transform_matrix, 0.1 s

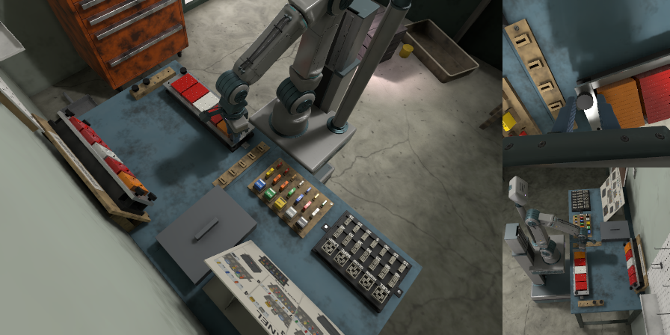R 347 -26 77, -1 0 -100, -25 -97 1, 31. Base. Camera 713 377 873, -36 -30 -88, -71 70 5
matrix: 0.969 -0.249 -0.006 0.347 -0.249 -0.969 -0.004 -0.026 -0.005 0.005 -1.000 0.077; gripper: 0.031
base: 0.000 0.000 0.000

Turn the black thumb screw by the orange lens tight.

matrix: 0.965 -0.263 -0.006 0.347 -0.263 -0.965 -0.004 -0.025 -0.004 0.005 -1.000 0.078
